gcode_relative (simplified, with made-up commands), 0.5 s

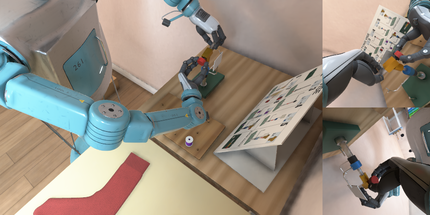R 516 144 956, 36 89 28, -90 41 -15, 22, tips 16 28 124, 24 64 126, 6 66 125. L 544 220 990, 33 21 -92, -87 44 -21, 12, tips 16 -32 124, 25 -59 126, 6 -58 125. Base. Camera 607 -470 1507, -24 56 -79, 95 31 -7

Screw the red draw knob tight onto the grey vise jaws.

T1 G91 G1 X-0.1 Y-0.3 Z0.5 A3.1 B6.9 C2.6 S6.3
T1 M100 (thumb) -1.4 -3.4 0.8
T1 M100 (index) 0.6 0.8 0.1
T1 M100 (middle) 0.1 1.8 0.8
T2 G91 G1 X0.0 Y0.0 Z0.0 A0.0 B0.0 C0.0 S0.0
